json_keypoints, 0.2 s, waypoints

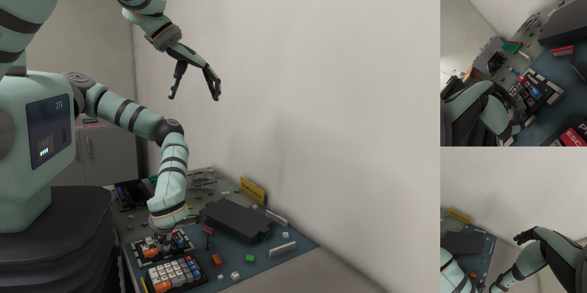R 405 3 1225, 0 0 -100, 100 0 0, 81, tips 13 -10 103, 18 89 104, 3 90 105. L 321 -7 826, 0 0 -100, 38 -92 0, 5, tips 14 -26 90, 15 -50 92, 5 -37 54. Base. Camera 390 -612 1297, 12 95 -30, 99 -12 2
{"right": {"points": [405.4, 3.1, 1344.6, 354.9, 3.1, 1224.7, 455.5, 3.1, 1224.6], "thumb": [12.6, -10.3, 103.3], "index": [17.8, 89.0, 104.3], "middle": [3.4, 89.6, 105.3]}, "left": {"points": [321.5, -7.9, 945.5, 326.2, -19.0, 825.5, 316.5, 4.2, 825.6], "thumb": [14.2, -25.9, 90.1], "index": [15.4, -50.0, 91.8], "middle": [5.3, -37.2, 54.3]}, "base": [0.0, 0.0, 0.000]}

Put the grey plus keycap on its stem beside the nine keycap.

{"right": {"points": [405.5, 3.3, 1344.6, 355.0, 3.2, 1224.7, 455.6, 3.2, 1224.5]}, "left": {"points": [318.4, -7.8, 945.1, 325.6, -18.5, 825.2, 316.5, 3.3, 825.0], "thumb": [15.2, -25.9, 90.1], "index": [15.4, -49.0, 91.8], "middle": [5.3, -37.3, 54.2]}, "base": [-0.1, 0.0, 0.000]}
